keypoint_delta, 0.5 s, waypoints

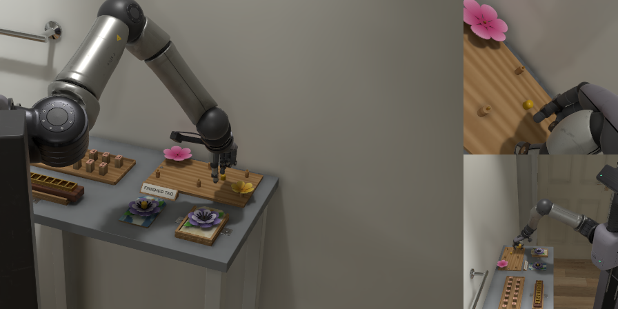R 20 901 1550, -1 100 -1, 36 1 93, 17, tips 13 19 105, 13 60 105, 6 37 62, -8 34 55. Base. Camera 1753, 3 48 88, 100 -5 0

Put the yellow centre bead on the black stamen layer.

R509502550504501516500500488t500502500i499497500m500500501r500500500 B500500500
